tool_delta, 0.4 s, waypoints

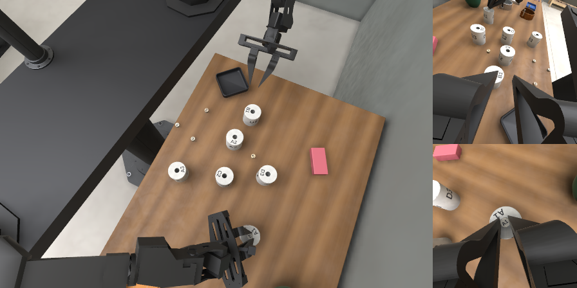R 62 607 -51, 57 81 15, 27 -1 -96, 12. L 93 545 349, -29 59 -76, -93 0 36, 22. Camera 676, -2 95 30, 100 3 0

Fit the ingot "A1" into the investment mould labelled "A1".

R499500499500488501495 L500500500500500500500
